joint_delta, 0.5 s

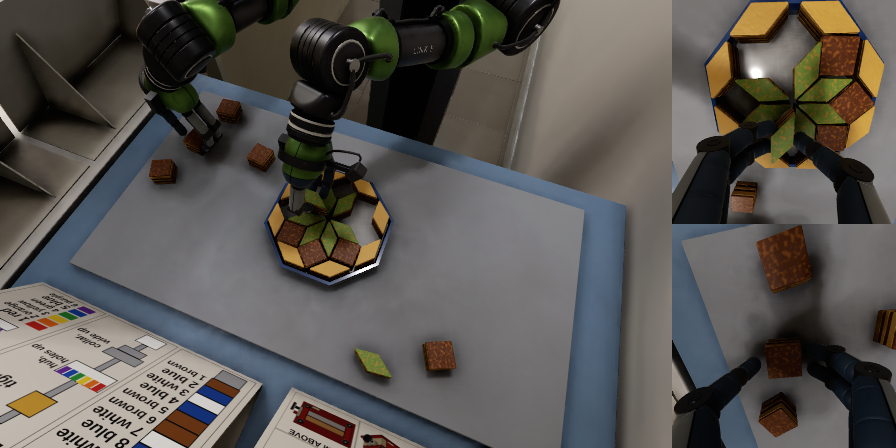R joints 4 2 102 -41 -101 -99, 466 -316 46, 0 0 -100, 7 100 0, 50, tips 0 -34 145, 12 33 146, -12 33 146. L joints -34 11 96 -20 -72 -150, 521 -37 75, 0 0 -100, 100 -8 0, 20, tips 0 18 146, 12 -17 146, -12 -20 147. Torso joints 735. Base. Camera 783 116 587, -41 -17 -90, -39 92 0

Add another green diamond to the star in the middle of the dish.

R500499497500504504497t500501500i500499500m500498500 L504495487516525478497t500498499i500501500m500502499 B500500500
